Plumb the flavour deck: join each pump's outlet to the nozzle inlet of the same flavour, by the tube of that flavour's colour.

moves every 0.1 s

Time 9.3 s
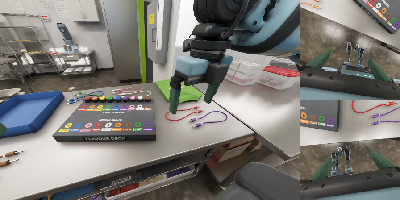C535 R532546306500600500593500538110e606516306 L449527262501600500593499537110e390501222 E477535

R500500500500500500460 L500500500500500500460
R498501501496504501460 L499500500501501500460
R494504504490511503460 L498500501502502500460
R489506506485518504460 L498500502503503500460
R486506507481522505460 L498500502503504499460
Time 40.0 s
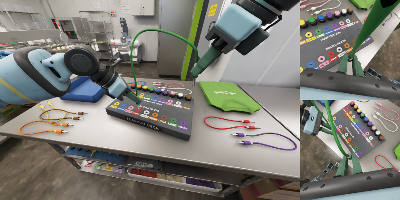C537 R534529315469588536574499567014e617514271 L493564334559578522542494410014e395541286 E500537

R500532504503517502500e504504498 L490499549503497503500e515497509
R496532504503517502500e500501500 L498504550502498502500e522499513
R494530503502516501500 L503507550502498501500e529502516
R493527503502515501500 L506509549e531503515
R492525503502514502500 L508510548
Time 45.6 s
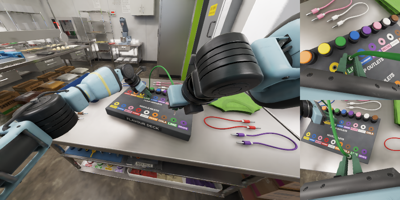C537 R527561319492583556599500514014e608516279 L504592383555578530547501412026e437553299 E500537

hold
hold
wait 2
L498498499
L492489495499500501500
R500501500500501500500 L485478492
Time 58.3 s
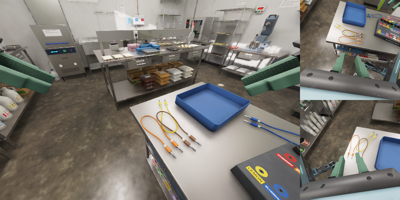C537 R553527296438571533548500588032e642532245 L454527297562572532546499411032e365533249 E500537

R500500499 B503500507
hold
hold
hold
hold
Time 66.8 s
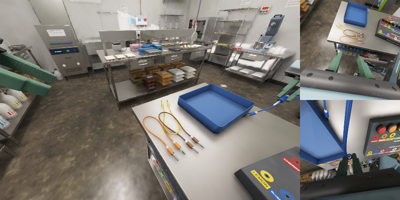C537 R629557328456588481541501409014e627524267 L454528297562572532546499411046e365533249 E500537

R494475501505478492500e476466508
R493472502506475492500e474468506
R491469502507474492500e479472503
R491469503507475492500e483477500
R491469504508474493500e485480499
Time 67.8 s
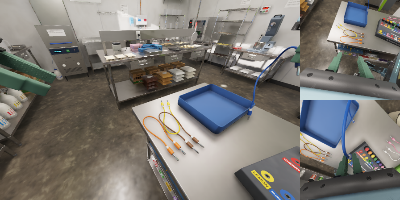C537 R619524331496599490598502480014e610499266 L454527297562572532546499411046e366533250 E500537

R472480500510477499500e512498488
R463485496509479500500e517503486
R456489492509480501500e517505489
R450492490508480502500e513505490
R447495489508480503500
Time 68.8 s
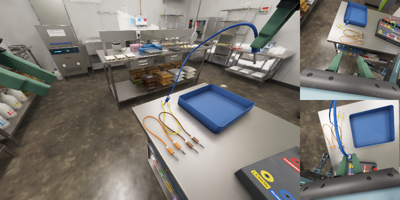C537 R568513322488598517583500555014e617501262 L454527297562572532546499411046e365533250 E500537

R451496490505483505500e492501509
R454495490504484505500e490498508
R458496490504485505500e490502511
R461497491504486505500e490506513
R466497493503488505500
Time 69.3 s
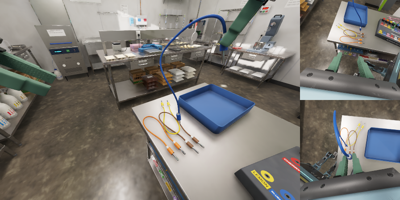C537 R546511317476595520565501576014e612502268 L454527297562572532546499411046e366533250 E500537

R470497493502489504500
R474497494502491503500
R477497495502492503500
R482498496502494503500
R486499496501495502500
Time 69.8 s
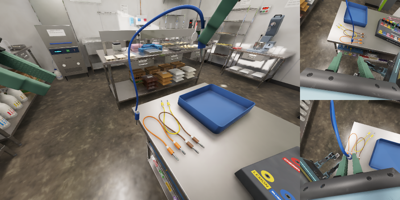C537 R531509313466592519551501586014e607502272 L454527297562572532546499411046e366533250 E500537

R492499498501497501500
R497500499
R499500500500500501500
hold
hold
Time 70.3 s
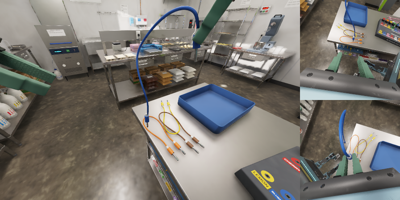C537 R528509312464591519548501588014e606502272 L454527297562572532546499411046e365533250 E500537

hold
hold
B496498496
B488495488
B478492478
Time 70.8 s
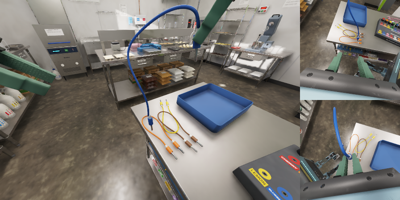C537 R528509312464591518548501588014e607502270 L454527297562572532546499411046e367533249 E500537

B468488468
B459485459
B451482451
R501499498 B444480445
B440479441
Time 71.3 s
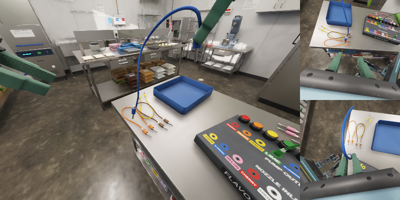C537 R528509312464591518548501588014e606502272 L454527297562572532546499411046e365533249 E500537

B438479438
B438479438
B439479439
B442480443
B448481448
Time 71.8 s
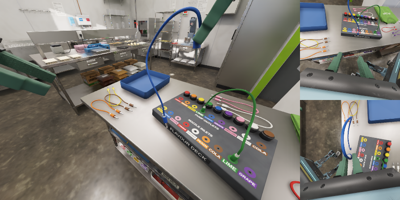C537 R528509312464591519548501588014e605502272 L454527297562572532546499411046e365533250 E500537

B455484454
B463487462
B472489472
B482493482
hold
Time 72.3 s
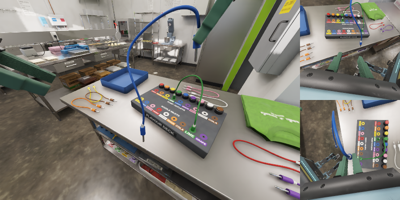C537 R528509312464591519548501588014e605502273 L454527297562572532546500411046e365533250 E500537

hold
hold
hold
hold
hold
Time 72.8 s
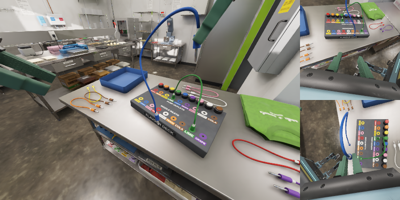C537 R528509312464591519548501588014e606502272 L454527297562572532546499411046e366533249 E500537

hold
hold
hold
hold
hold
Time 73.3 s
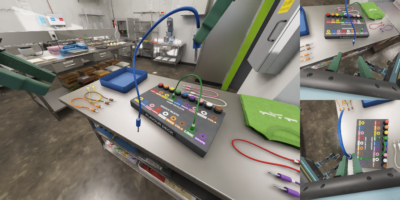C537 R528509312464591519548501588014e606502272 L454527297562572532546499411046e365533250 E500537

hold
hold
hold
hold
hold
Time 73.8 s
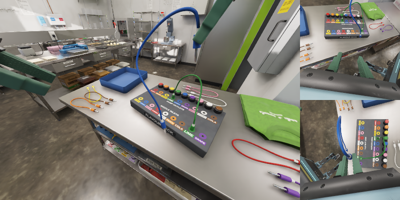C537 R528509312464591519548501588014e606502272 L454527297562572532546499411046e365533250 E500537

hold
hold
hold
hold
hold
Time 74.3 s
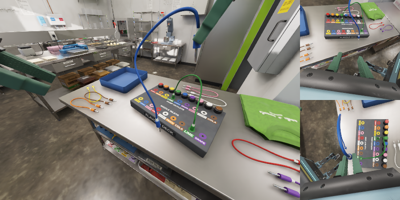C537 R528509312464591519548501588014e606502272 L454527297562572532546499411046e365533250 E500537

hold
hold
hold
hold
hold
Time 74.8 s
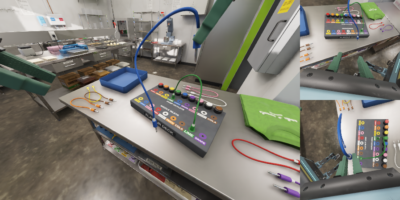C537 R528509312464591519548501588014e606502272 L454527297562572532546499411046e365533250 E500537

hold
hold
hold
hold
hold
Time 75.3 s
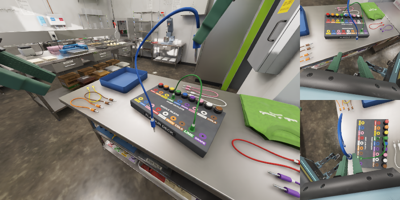C537 R528509312464591519548501588014e606502272 L454527297562572532546499411046e365533250 E500537

hold
hold
hold
hold
hold
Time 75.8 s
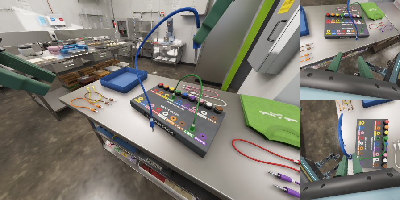C537 R528509312464591519548501588014e606502272 L454527297562572532546499411046e365533250 E500537

hold
hold
hold
hold
hold
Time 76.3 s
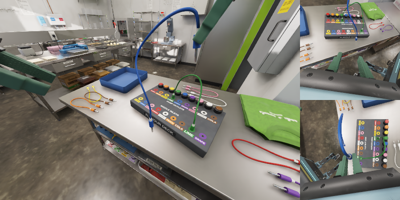C537 R528509312464591519548501588014e606502272 L454527297562572532546499411046e365533250 E500537

hold
hold
hold
hold
hold
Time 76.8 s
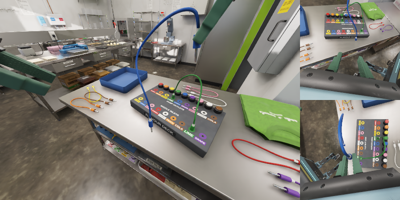C537 R528509312464591519548501588014e606502272 L454527297562572532546499411046e365533250 E500537

L508510501498500500500
L518522503497500500500
L525531504496500500500
L528535504495499500500
L531538504494499500500
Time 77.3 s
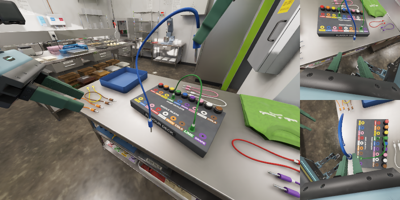C537 R528509312464591519548501588014e606502272 L466542298561574527547493412046e368535255 E500537

L532539505494499500500e512504522
L532540505494500500500e515505524
L532540505495500500500e516507525
L532539505495499500500
L531536506495499500500
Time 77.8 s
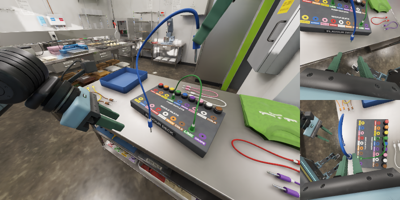C537 R528509312464591519548501588014e606502272 L482561301561577520548485413046e377539269 E500537

L529530507495500500500
L526524509496500500500
L521517508
L516512507498499500500
L508506504
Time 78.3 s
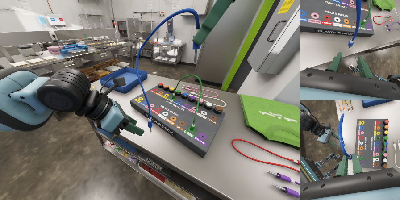C537 R528509313464591519548501588014e606502272 L495573305561578515548479415046e387544280 E500537

hold
hold
hold
L509502505500501501500
L517503511500501503500e520494515
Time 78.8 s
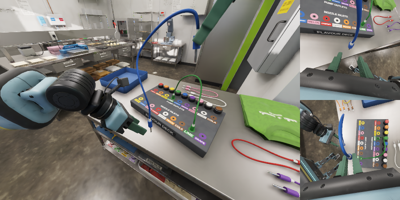C537 R528509313464591519548501588014e606502272 L498575306560579514548479415046e389544282 E500537

L518503512499501503500e519492514
L515501510e517496511
L512501508500500501500
L510501506
L506500503
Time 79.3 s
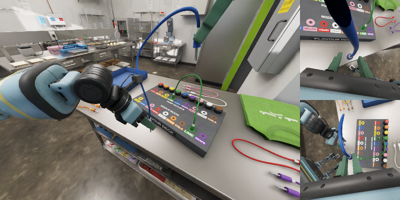C537 R528509312464591519548501588014e606502272 L505575311558581513548480415046e398541287 E500537

hold
hold
hold
hold
L500500500500500500460
L500500500500500500460
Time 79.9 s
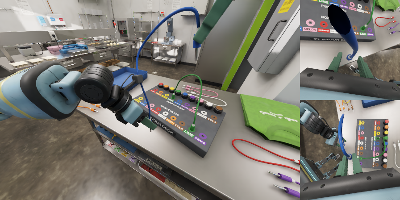C537 R528509312464591519548501588014e606502272 L505575311558580513548480415040e398541288 E500537

L500500500500500500461
hold
hold
hold
hold
hold
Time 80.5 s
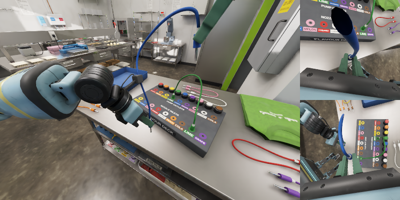C537 R528509312464591519548501588014e606502272 L505575311558580514548480415013e398541288 E500537

R504513504502502503500 L496498506501501500500
R509526508503504505500 L492496512501502501500
R516536513504504507500 L490495516502503501500
R520539516504504507500e533528492 L488494518502503501500
R526539518503504505500 L486493520502503501500
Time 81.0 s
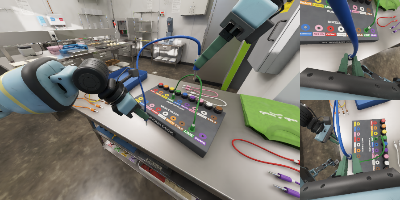C537 R536525319457586527553500584014e618513270 L500573318557581513544483412013e396542287 E500537

R531536520502503503500 L484493522503503502500
R535534522 L484493524503503502500
R538532523501500501500 L485491525503504502500
R538531524 L486491526503504502500
R537531524501501500500e514518490 L488491526503504502500
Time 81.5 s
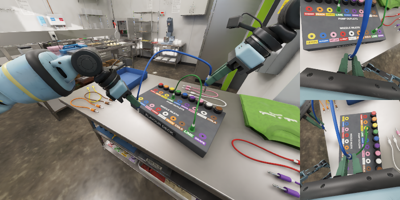C537 R553541330455584529555500584014e630528265 L493569330556582514539489409013e396542287 E500537

R533532527e509515494 L490491526503504502500
R526532530e503514501 L493491526503504501500
R511533535 L496492525503503501500
R496531540500501501500 L497492524503502501500
R485530541 L498493521503502501500
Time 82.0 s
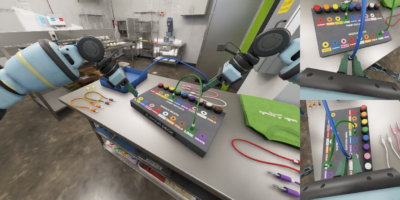C537 R563559348454584530556501583014e629535269 L489564344555583514533494406013e402540290 E500537

R480528539501500500500 L498493520502503501500e513493506
R479527533 L499494518502503501500
R480525527 L499494516502502501500
R480522521e480507517 L500496513502501501500
R482520516e483504513 L500496512502501501500
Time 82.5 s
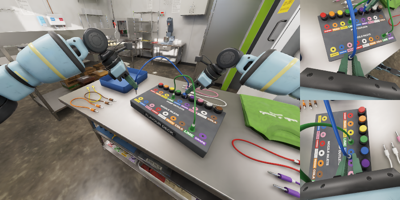C537 R552574366454584530556500583014e616540282 L489561354553583515529499404013e408537292 E500537

R486516511 L499496510
R489512508 L500496508501501500500
R494509504 L501499505
hold
hold
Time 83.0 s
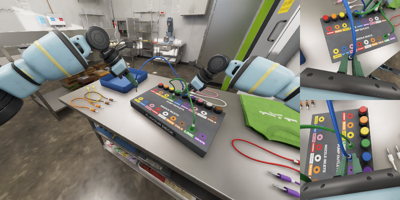C537 R548579369454583531556500583014e612542285 L489560357553583515528500404013e411537293 E500537

hold
R498501500 L499500500
R497502500
R497504500
R499506500
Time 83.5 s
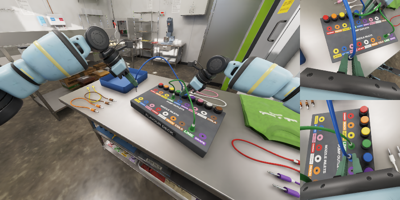C537 R547580369454583531556500583014e612543285 L489560357553583515528500404013e411537293 E500537

R500508500
R500508500
R500508500
R500507500
R500505499
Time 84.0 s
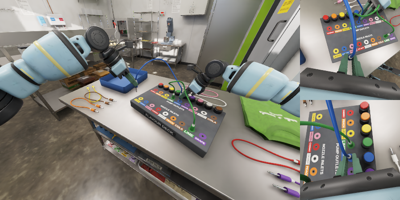C537 R547584369454583531556500583014e612545285 L489560357553583515528500404013e411537293 E500537

hold
hold
R500506499
R500512499
R500515499
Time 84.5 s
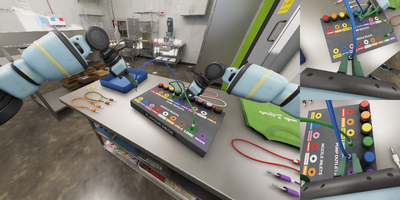C537 R547586369454583532556499583014e612546285 L489560357553583515528500404013e411537293 E500537

R500518499
R500519499
R500523499
R500525500
R499523500
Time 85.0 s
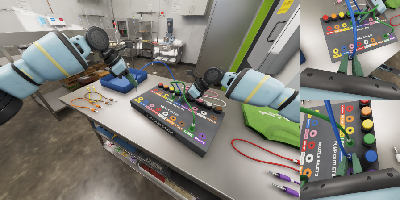C537 R547590369453582533556499583014e613549285 L489560357553583515528500404013e411537294 E500537

hold
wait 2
R499513499
R499507500e496496503
R499502500
R499499500
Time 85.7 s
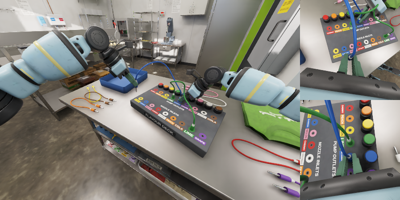C537 R547589369453583532556500583014e613547285 L489560357553583515528500404013e411537293 E500537

R499498500
hold
hold
R499498499500500499518
hold
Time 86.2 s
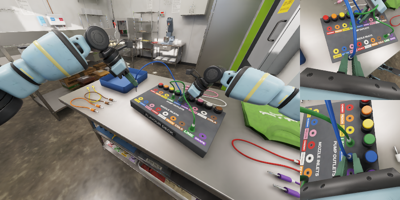C537 R547589369454583531556500583024e612547285 L489560357553583515528500404013e411537293 E500537

hold
R501501500499500500500
R501501501
hold
R503494498
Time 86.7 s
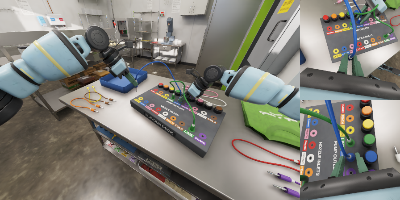C537 R547589368454584530556501583032e612547285 L489560357553583515528500404013e411537293 E500537

R508483494
R514470491 L501502500500499500500
R518461488 L501505500500498500500
R518458483e516480486 L501508501500496500500
R519457476e519480482 L501510501500495500500
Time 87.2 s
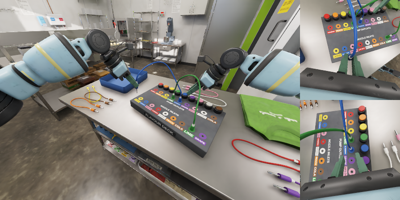C537 R554572363454583531556500583032e618540280 L489562357553583517531500405013e410538293 E500537

R520460468e523484477 L502512501500494500500
R520465462e526487472 L503512501500494500500
R516469459 L504513502500494500500
R508467458 L504513503500493500500
R495467461500500501500 L504515504500493500500
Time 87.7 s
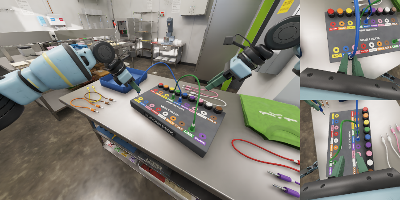C537 R563551340454583531556500583032e631533266 L491569359550583524543500410013e409540293 E500537

R479467467 L504513505501494500500
R467467472 L506511506501496500500
R461467475500499501500e488478506 L506510506500497500500
R461468476 L506509507500497500500
R462468475501499501500 L506507507
